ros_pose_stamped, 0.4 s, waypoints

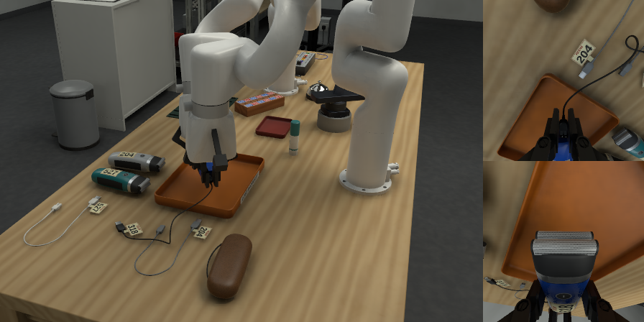R 446 262 79, 0 35 -94, -100 -1 0, 46. L 451 361 90, 0 -3 -100, 100 1 0, 12. Camera 629 1288 632, -23 -85 -47, -97 25 2
right_pose: {position: {x: 0.4457, y: 0.2621, z: 0.0791}, orientation: {x: -0.698, y: 0.694, z: 0.124, w: 0.124}}
right_gripper: {position: 0.0461}
left_pose: {position: {x: 0.4512, y: 0.3612, z: 0.0899}, orientation: {x: 0.705, y: 0.709, z: -0.012, w: 0.012}}
left_gripper: {position: 0.0120}

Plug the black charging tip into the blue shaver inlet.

right_pose: {position: {x: 0.4460, y: 0.2616, z: 0.0798}, orientation: {x: -0.698, y: 0.694, z: 0.124, w: 0.124}}
right_gripper: {position: 0.0368}
left_pose: {position: {x: 0.4518, y: 0.3538, z: 0.0912}, orientation: {x: 0.702, y: 0.712, z: -0.012, w: 0.012}}
left_gripper: {position: 0.0000}
